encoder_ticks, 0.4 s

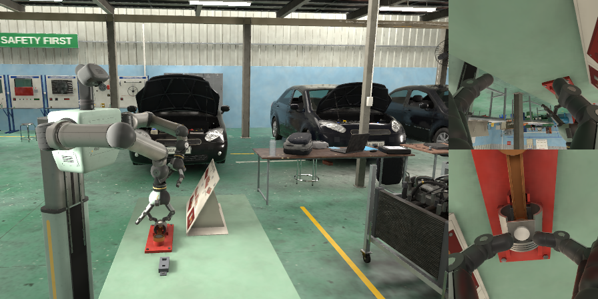R joints 96 11 -113 107 -67 1 -20, 419 -13 72, -3 -1 -100, -90 -43 3, 21, tips 0 -20 129, 23 97 135, 0 18 131, -23 93 137. L joints 94 104 -107 125 -70 23 -81, 283 367 129, -5 -55 -84, 98 -19 7, 73, tips 0 46 145, 23 -99 132, 0 -45 147, -23 -100 132. Torso joints 795. Base. Camera 1170 -1341 684, -31 93 -19, 95 32 0
3141,2172,757,3270,1284,2056,1818,21,0,-20,129,23,97,135,0,18,131,-23,93,137,3114,3231,831,3469,1249,2315,1127,73,0,46,145,23,-99,132,0,-45,147,-23,-100,132,795,0,0,2048

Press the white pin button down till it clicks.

3208,2227,790,3378,1256,2093,1869,32,0,-27,129,23,102,130,0,25,131,-23,103,129,3114,3231,831,3469,1250,2314,1127,73,0,45,145,23,-103,128,0,-45,146,-23,-104,128,795,0,0,2048
